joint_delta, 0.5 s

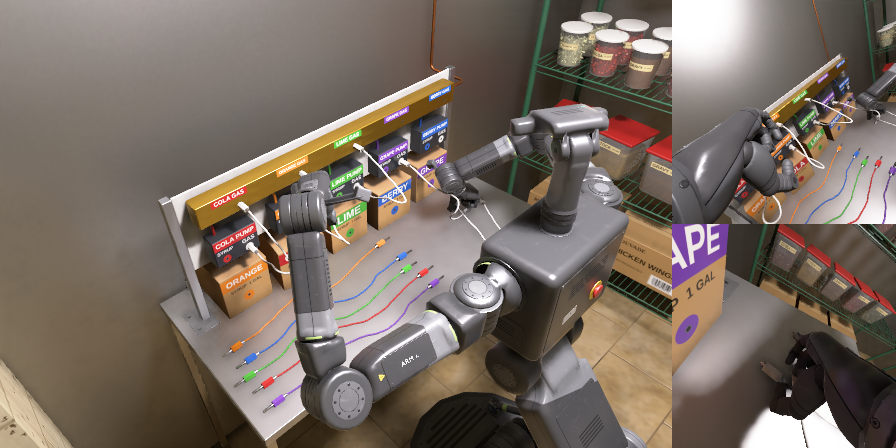R joints 95 42 -120 96 67 -93 159, 474 -339 10, 13 -2 -99, -15 -99 0, 17, tips 17 24 107, 17 70 107, 6 43 74, -10 40 66, -21 39 60. L joints 94 88 -40 111 124 -75 8, 334 312 457, 21 -43 -88, -79 46 -41, 18, tips 17 -24 106, 17 -70 107, 6 -43 74, -10 -41 66, -21 -39 59. Torso joints 309. Base. Camera -333 810 1103, 61 -46 -64, -64 -76 -6

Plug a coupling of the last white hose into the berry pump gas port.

R490496499493495505499501t500500500i500501500m500500500r500500500l500500500 L500500500500500500500501t499500500i500499501m500500500r500500500l500500499 B500500500
